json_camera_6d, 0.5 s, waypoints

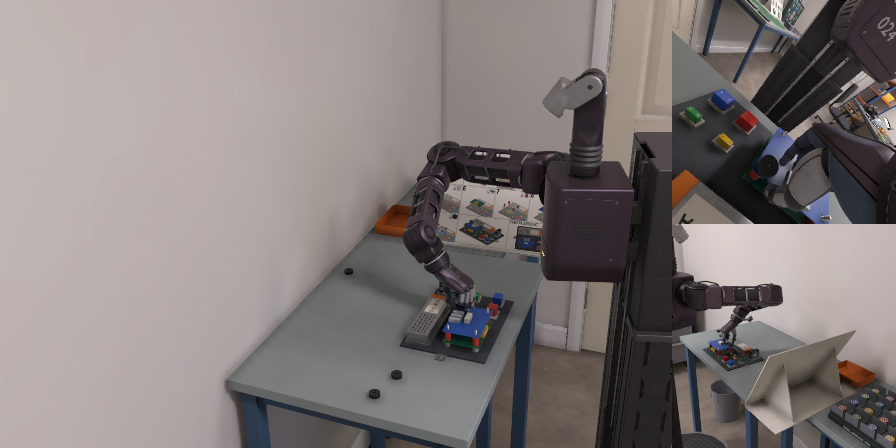R 299 199 1788, 5 91 41, 90 13 -41, 16, tips 13 19 104, 12 58 105, 5 37 62, -8 34 55, -18 33 50. Base. Camera 992, -5 -91 -41
{"arm": {"position": [0.299, 0.199, 1.788], "rotation": [0.424, -0.395, 0.815, 0.904, 0.132, -0.407], "gripper": 0.016, "thumb": [0.013, 0.019, 0.104], "index": [0.012, 0.058, 0.105], "middle": [0.005, 0.037, 0.062], "ring": [-0.008, 0.034, 0.055], "little": [-0.018, 0.033, 0.050]}, "base": [0.000, 0.000, 0.000]}

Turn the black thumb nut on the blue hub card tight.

{"arm": {"position": [0.324, 0.189, 1.807], "rotation": [0.425, -0.393, 0.815, 0.903, 0.132, -0.408], "gripper": 0.017, "thumb": [0.013, 0.020, 0.104], "index": [0.012, 0.059, 0.105], "middle": [0.005, 0.036, 0.062], "ring": [-0.008, 0.034, 0.055], "little": [-0.018, 0.033, 0.050]}, "base": [0.000, 0.000, 0.000]}
